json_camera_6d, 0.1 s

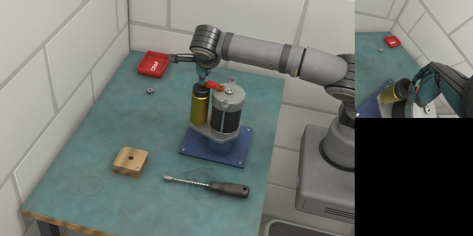R 68 -97 1172, -4 75 66, 22 -63 74, 1, tips 15 29 90, 15 48 91, 5 37 55. Base. Camera 901, 4 -75 -66
{"arm": {"position": [0.068, -0.097, 1.172], "rotation": [-0.974, -0.178, 0.142, 0.224, -0.635, 0.740], "gripper": 0.001, "thumb": [0.015, 0.029, 0.090], "index": [0.015, 0.048, 0.091], "middle": [0.005, 0.037, 0.055]}, "base": [0.000, 0.000, 0.000]}

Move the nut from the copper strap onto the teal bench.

{"arm": {"position": [0.069, -0.105, 1.166], "rotation": [-0.974, -0.178, 0.142, 0.224, -0.635, 0.739], "gripper": 0.000, "thumb": [0.015, 0.033, 0.088], "index": [0.016, 0.042, 0.088], "middle": [0.005, 0.037, 0.053]}, "base": [0.000, 0.000, 0.000]}
